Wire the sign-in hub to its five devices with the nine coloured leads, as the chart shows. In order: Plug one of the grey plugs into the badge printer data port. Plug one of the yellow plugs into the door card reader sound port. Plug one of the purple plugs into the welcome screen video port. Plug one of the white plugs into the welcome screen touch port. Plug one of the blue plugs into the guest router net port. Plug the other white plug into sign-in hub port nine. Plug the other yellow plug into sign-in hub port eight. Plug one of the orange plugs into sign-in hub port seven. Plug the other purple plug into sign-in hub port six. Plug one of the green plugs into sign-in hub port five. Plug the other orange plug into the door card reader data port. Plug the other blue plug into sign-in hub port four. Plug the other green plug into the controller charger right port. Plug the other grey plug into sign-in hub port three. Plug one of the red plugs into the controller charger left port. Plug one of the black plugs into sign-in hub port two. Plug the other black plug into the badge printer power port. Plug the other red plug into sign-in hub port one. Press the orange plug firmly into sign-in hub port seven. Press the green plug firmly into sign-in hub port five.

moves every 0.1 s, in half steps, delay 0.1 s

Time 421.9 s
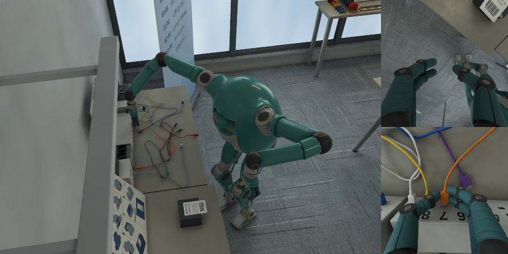C543 R391883664498600498524498403010t500485645i512511646m488513647e445788704 L552836488497600504439495579030t500524645i512477646m488477646e626771501

R493498500503496502500m500491497
R490498500504494501500t500511496i500491497m500490497
R490496500504492501500t500513495i500490496m500489496
R487498498t500514494i500489495m500487495
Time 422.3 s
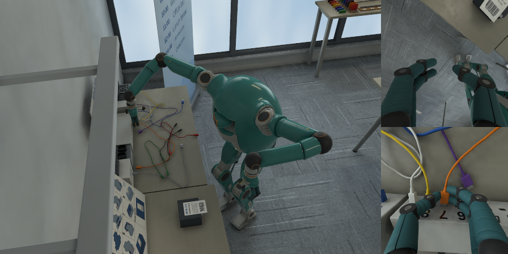C543 R391883664498600500527501404010t500486645i512512646m488514647e445788703 L552836488497600504439495579030t500524645i512477646m488477646e626771501

R482498497i500488495
R478498497
R476498496
R478498497
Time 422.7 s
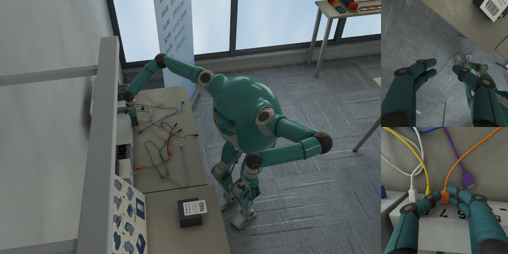C543 R389883664499600501528501404009t500486645i512512646m488514647e444789702 L552836488497600504439495579030t500524645i512477646m488477646e626771501

hold
hold
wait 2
R493498500t500512495i500490496m500489496
R500498500t500504498i500497498m500495498
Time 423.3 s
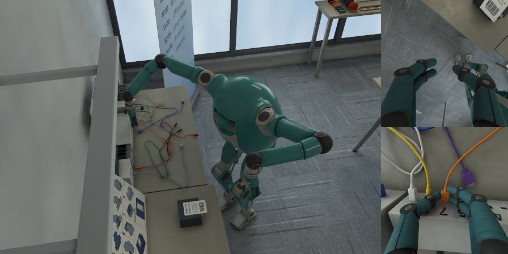C543 R389883664499600501528501404009t500486645i512512646m488514647e444790702 L552836488497600504439495579030t500524645i512477646m488477646e626771501

R500498500t500496500i500505500m500503499
Rt500494501i500507501m500506500
R499498497t500494501i500508501m500506500
R502498497i500506500m500504500
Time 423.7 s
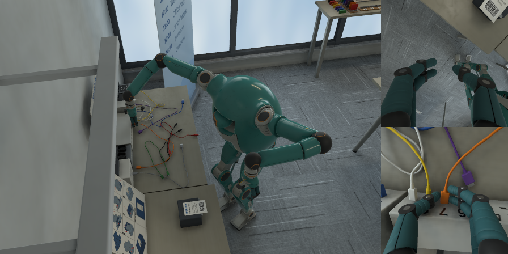C543 R389883663497600501528501404016t500483645i512516646m488516646e444789703 L552836488497600504439495579030t500524645i512477646m488477646e626771501

R506492499t500497500i500502500m500501500
R507482500t500495500i500502500m500502500
R516468499500498500500t500496500m500502500
R525456495500492500500t500499500
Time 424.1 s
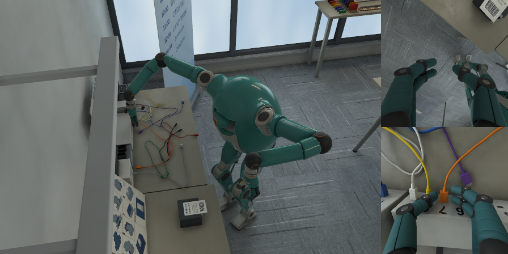C543 R390881663497600501528501404025t500478645i512521647m488520647e445788703 L552836488497600504439495579030t500524645i512477646m488477646e626771501

R529452483500476500500
R527462472500458500500
R523494463497446501500
R520526460496444499500
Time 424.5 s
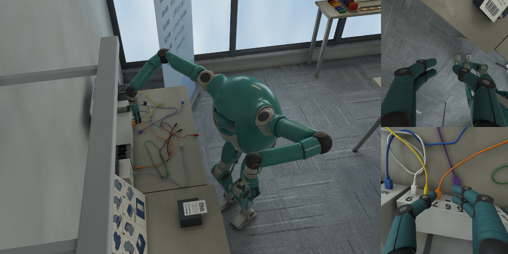C543 R396872660497600500545502411028t500477646i512522647m488522647e448783707 L552836488497600504439495579030t500524645i512477646m488477646e626771501

R519538469498454499500
R515530481498472499500
R510518492498486499500
hold
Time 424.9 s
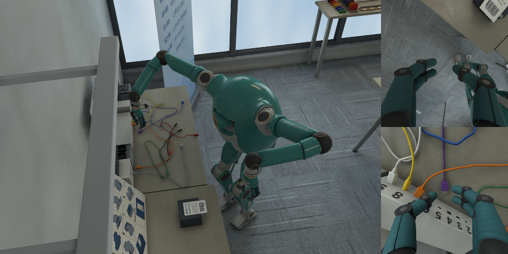C543 R400878653497600498572501430028t500477646i512522647m488522647e447786705 L552836488497600504439495579030t500524645i512477646m488477646e626771501

hold
hold
hold
R497512498503518502500t500498500i500502500m500502500
R493524495507536505500
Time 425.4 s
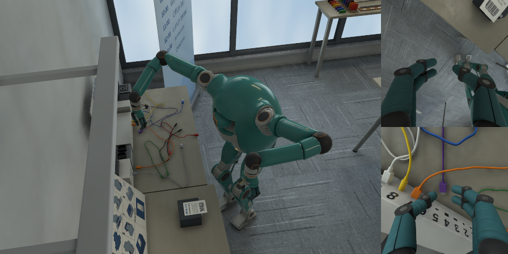C543 R400878653496600498572501431028t500477646i512522647m488522647e446786705 L552836488497600504439495579030t500524645i512477646m488477646e626771501

R493530495509540504500m500502500
R496530499508536503500
R497534501504522501500
R499536502e490512486
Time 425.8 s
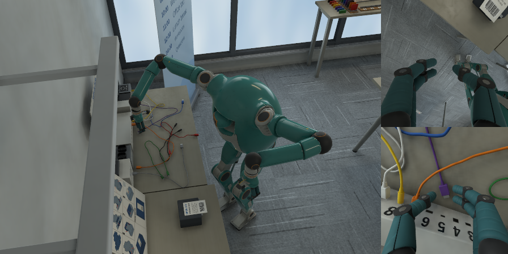C543 R399885652495600504550506414031t500475646i512523647m488524647e444790702 L552836488497600504439495579030t500524645i512477646m488477646e626771501

R505524496497496498500
R511508491491492496500
R514504490489490495500i500501500
R513504492490490493500
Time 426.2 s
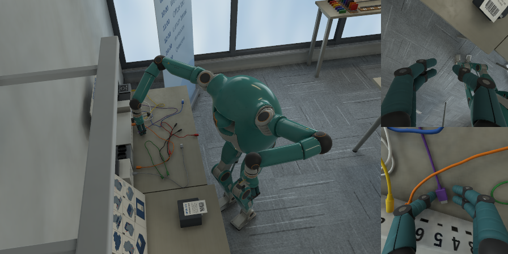C543 R401889651497600500553502415031t500475646i512523647m488523647e443791700 L552836488497600504439495579030t500524645i512477646m488477646e626771501

R505506496
R499506502
hold
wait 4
R501502503498492499500t500501500i500498500m500498500
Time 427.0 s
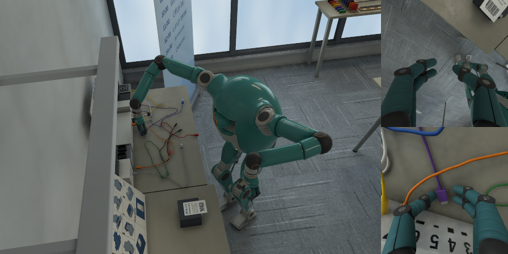C543 R401890650499600497556498417032t500475645i512524647m488524647e443791701 L552836488497600504439495579030t500524645i512477646m488477646e626771501

R502500508498484499500t500505499i500495499m500496499
R502498508500480500500t500509498i500492498m500493498
R500498507500482500500t500509497i500492498m500493498
R499502504500488500500t500497501i500502501m500502501
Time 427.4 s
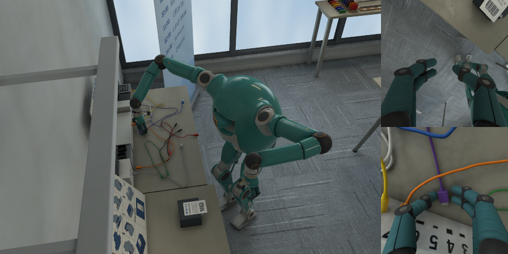C543 R402889651500600497563498423023t500480644i512520646m488520646e443791702 L552836488497600504439495579030t500524645i512477646m488477646e626771501

R501504503
R500504500t500493502
hold
Rt500502501i500496500m500497500
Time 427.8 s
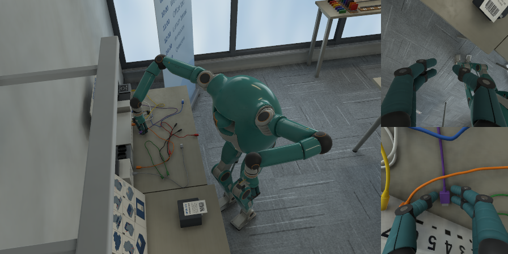C543 R402890652500600497567498426025t500479645i512520646m488521646e444791702 L552836488497600504439495579030t500524645i512477646m488477646e626771501

Rm500496500
Rt500504501i500495500m500495500
Rt500504500i500495500m500495500
Rt500505500i500495500m500495500
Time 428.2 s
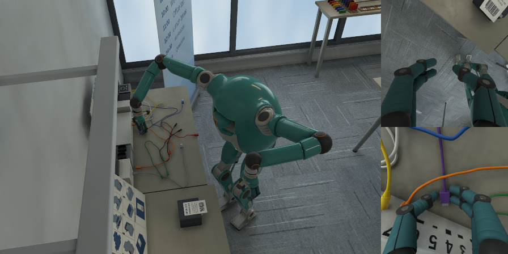C543 R401889652499600497567498426020t500480646i512517647m488518646e444791702 L552836488497600504439495579030t500524645i512477646m488477646e626771501

Rt500505500i500495500m500495500
Rt500500499i500495500m500501500
Ri500495500
Ri500494500
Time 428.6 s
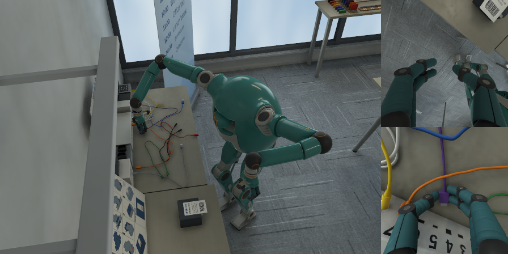C543 R401889652499600497567498426015t500482646i512512647m488516647e444791702 L552836488497600504439495579030t500524645i512477646m488477646e626771501

Ri500494500
Ri500499500m500498500
Rt500505498i500497498m500495498
Rt500509497i500495497m500493498
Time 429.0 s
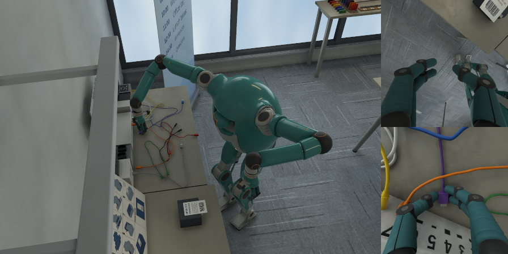C543 R402889652500600497567498426015t500480645i512508647m488516647e444791702 L552836488497600504439495579030t500524645i512477646m488477646e626771501

Rt500510497i500494497m500493498
Ri500494497m500494498
hold
hold
hold
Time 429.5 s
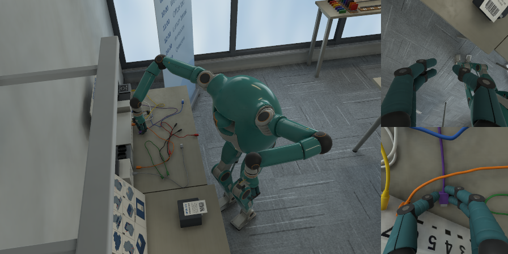C543 R402890652500600497567498426012t500482644i512508646m488514646e444791702 L552836488497600504439495579030t500524645i512477646m488477646e626771501

R500500500
R500488500
R501474498
R502466497
R504468498
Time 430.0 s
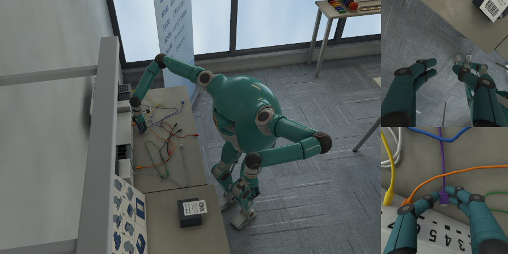C543 R402886652500600497567498426012t500482645i512508646m488514646e444790703 L552836488497600504439495579030t500524645i512477646m488477646e626771501

R503482499
hold
hold
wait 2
R500498500498520499500
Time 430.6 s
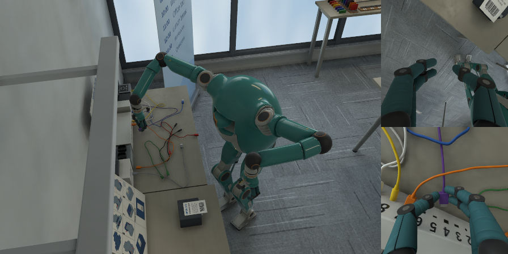C543 R402883652500600497567498426012t500483645i512508646m488514646e445788704 L552836488497600504439495579030t500524645i512477646m488477646e626771501

R499498502499540497500
R499498504499558497500
R499498504497570498500
R499498504496566499500
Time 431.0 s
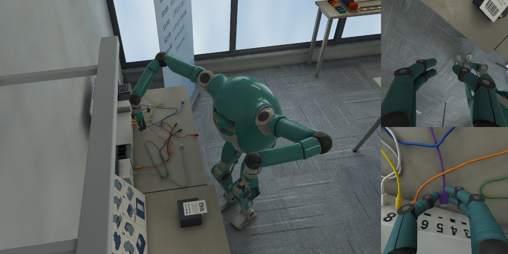C543 R402882652501600496545496411012t500483645i512508646m488514646e445788704 L552836488497600504439495579030t500524645i512477646m488477646e626771501

R499498504497554501500
R492496509498534499500
R481496514498516499500
R472500509500506500500
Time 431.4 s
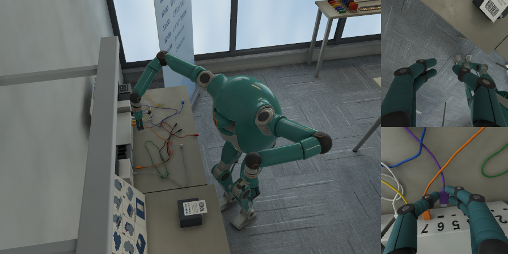C543 R401882653500600493506493400012t500483645i512508646m488515646e447787706 L552836488497600504439495579030t500524645i512477646m488477646e626771501

R469506503
R480506498
hold
hold
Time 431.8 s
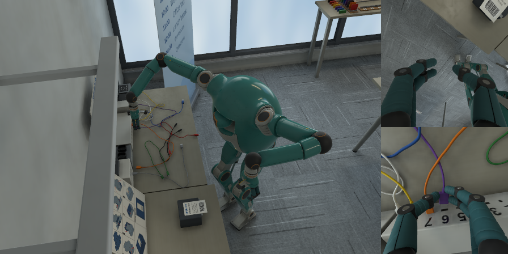C543 R396882655500600493504493400012t500483645i512508646m488515646e445789704 L552836488497600504439495579030t500524645i512477646m488477646e626771501

hold
hold
hold
hold
R494496501t500512495i500490496m500490496
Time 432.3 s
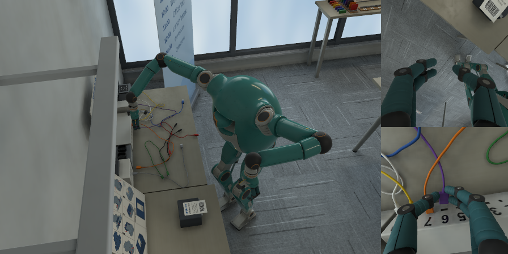C543 R396882655500600493504493400012t500483645i512508646m488515646e445789704 L552836488497600504439495579030t500524645i512477646m488477646e626771501

R490494500t500513495i500489496m500489496e495496494
R490498500e495496494
R493504500
R494506501
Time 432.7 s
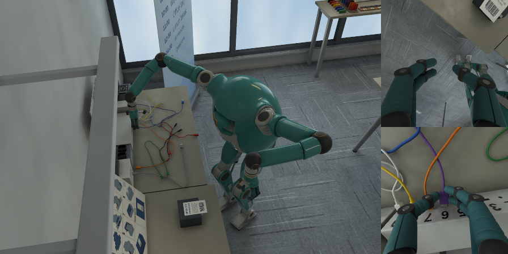C543 R394882655499600493504493400011t500483644i512507646m488514646e445788703 L552836488497600504439495579030t500524645i512477646m488477646e626771501

R493502500500498500500
R493502503500492500500
R493498503503486499500
R491496503504480501500
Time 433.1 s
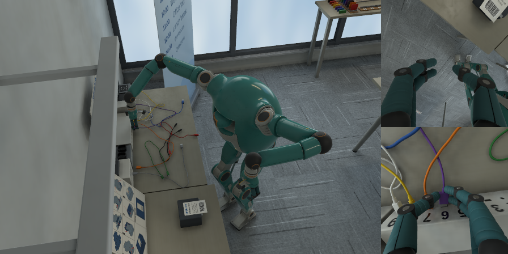C543 R393882655500600493508493401011t500483644i512507646m488514646e444789702 L552836488497600504439495579030t500524645i512477646m488477646e626771501

R488496504503480502500
R486498503503486502500
R483498500
R477498498
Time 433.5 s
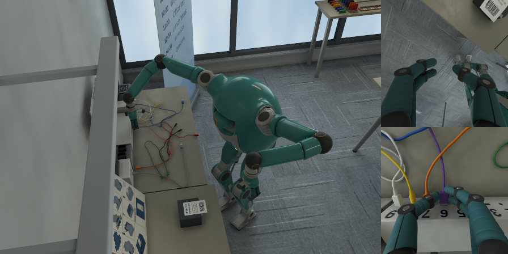C543 R392882655501600496519496402011t500483644i512508646m488514646e443790701 L552836488497600504439495579030t500524645i512477646m488477646e626771501

R474498499
hold
R477500498
hold
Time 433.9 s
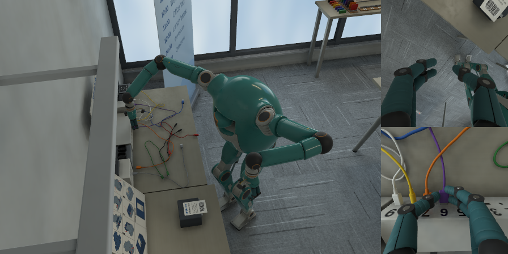C543 R392882655502600497520496402011t500483644i512508646m488514646e443791700 L552836488496600504439494579030t500524645i512477646m488477646e626771501

R477500498
hold
hold
hold
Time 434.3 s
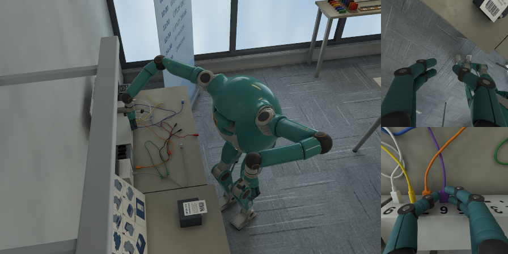C543 R391882655501600496520496402011t500483644i512508647m488514646e442791700 L552836488497600504439495579030t500524645i512477646m488477646e626771501

R490502500
R492504502
R492506502
R492508502
R490508500499500502500
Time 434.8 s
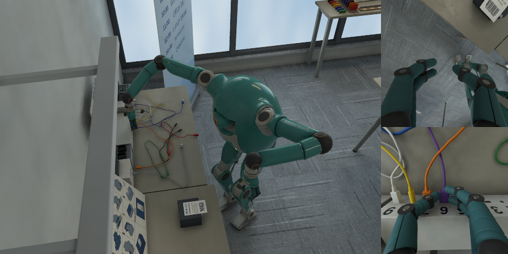C543 R391882655501600496520496402011t500484644i512508647m488514646e442791700 L552836488497600504439495579030t500524645i512477646m488477646e626771501

R487506501
R486504500
R483502500
hold
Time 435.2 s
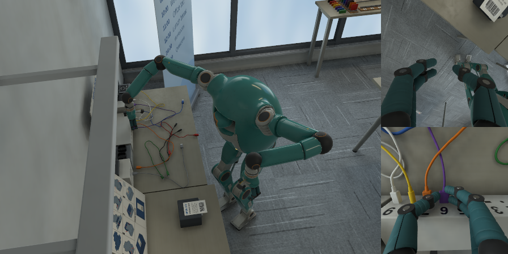C543 R391882655501600496520496402010t500484644i512508647m488514646e442791700 L552836488497600504439495579030t500524645i512477646m488477646e626771501

R483500500
hold
hold
hold
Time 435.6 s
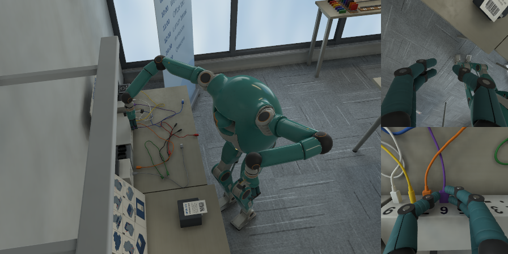C543 R390882655502600496520496402011t500484644i512508647m488514646e442791700 L552836488497600504439495579030t500524645i512477646m488477646e626771501

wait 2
R492500502t500511496i500490496m500490496
R499500502t500505498i500499498m500497498
R499500502t500497501i500509500m500504500
Rt500494501i500513500m500506500
